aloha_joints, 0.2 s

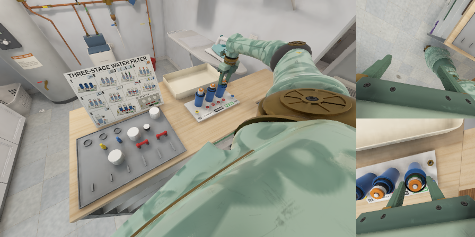R joints 74 79 -83 54 121 -93 16, 367 -697 130, -2 -2 -100, -23 -97 3, 49. L joints -17 87 46 115 160 -149 87, 318 466 334, 0 0 -100, 0 -100 0, 110. Torso joints 406. Base. Head -43 52. Camera 99 -52 575, 44 -42 -79, -69 -73 0
[-0.298, 1.526, 0.798, 2.014, 2.785, -2.597, 1.511, 1.00, 1.291, 1.381, -1.450, 0.942, 2.105, -1.620, 0.275, 0.45, 0.406, 0.000, 0.000, 0.000, -0.757, 0.914]

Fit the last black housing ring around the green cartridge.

[-0.298, 1.526, 0.797, 2.014, 2.784, -2.597, 1.511, 1.00, 1.273, 1.377, -1.454, 0.941, 2.102, -1.593, 0.265, 0.41, 0.406, 0.000, 0.000, 0.000, -0.755, 0.914]
